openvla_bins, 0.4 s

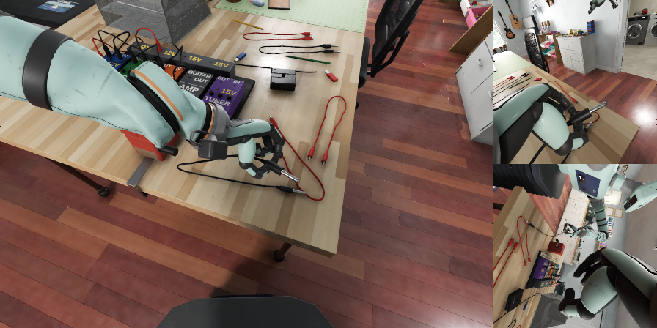R 411 -173 319, -46 -25 85, -87 33 -37, 12, tips 14 22 90, 15 56 92, 6 36 63. L 42 7 366, 43 75 51, -64 65 -41, 4, tips 14 -27 90, 15 -48 91, 5 -38 53. Base. Head -1 44. Camera 474, 0 -54 -84

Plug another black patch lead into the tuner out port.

128 128 128 128 128 128 40 128 128 128 128 128 128 128 128 128 128 128 128 128 128 128 0 128 128 128 128 128 128 128 128 128 128 128 128 128 128
